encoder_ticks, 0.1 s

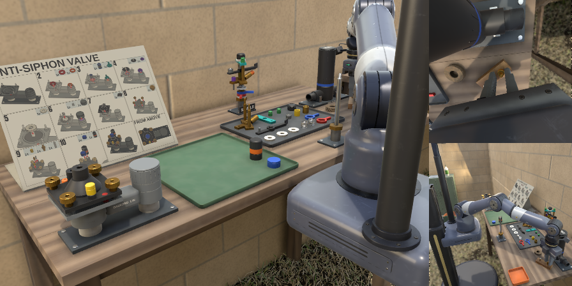R joints 51 75 22 -1 84 -61, 482 -528 41, -1 -1 -100, 17 -99 1, 21. Torso joints 502. Base. Camera -346 723 443, 74 -56 -37, -62 -79 -4
2630,2899,2293,2041,2998,1356,21,502,0,0,2048

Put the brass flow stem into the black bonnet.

2630,2901,2289,2041,3001,1355,0,502,0,0,2048
